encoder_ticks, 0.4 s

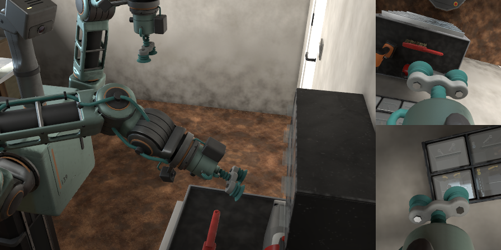R joints 161 31 37 101 42 1 -26, 648 -272 44, 89 -1 -46, -1 100 -5, 40. L joints 168 -3 42 61 -19 -108 60, 389 -8 166, 0 0 -100, 0 100 0, 40. Torso joints 773. Camera 682 -831 511, -20 83 -52, 97 23 -1
3878,2395,2473,3195,2527,2061,1749,40,3954,2010,2527,2742,1832,815,2731,40,773

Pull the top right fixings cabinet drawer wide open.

3841,2419,2466,3311,2428,2368,1787,40,3954,2010,2527,2742,1832,815,2731,40,773
